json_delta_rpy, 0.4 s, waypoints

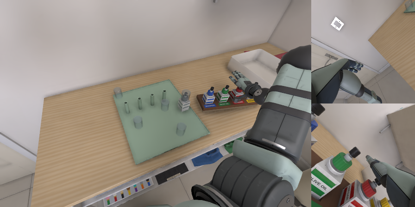R 369 -706 75, 39 -26 -88, 74 -49 47, 25, tips 46 87 63, 22 120 81, 3 129 86, -14 120 84. L 457 325 204, 0 0 -100, -100 0 0, 81, tips 13 10 103, 18 -89 104, 3 -89 105, -11 -90 102. Base. Head -33 48. Camera 119 -45 599, 56 -36 -75, -54 -84 0

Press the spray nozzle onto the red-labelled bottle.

{"right": {"position": {"x": -1.6, "y": 0.8, "z": -31.8}, "thumb": {"thumb_x": 0.1, "thumb_y": -0.1, "thumb_z": 0.0}, "index": {"index_x": 0.0, "index_y": 0.1, "index_z": -0.2}, "middle": {"middle_x": -0.1, "middle_y": -0.4, "middle_z": 0.4}, "ring": {"ring_x": -0.3, "ring_y": 2.5, "ring_z": -3.5}}, "left": {"position": {"x": -0.5, "y": 2.4, "z": -0.5}, "rotation": {"roll": -0.1, "pitch": 0.0, "yaw": 0.0}}, "base": {"forward": -0.1, "left": 0.1, "turn_left": 0.0}}
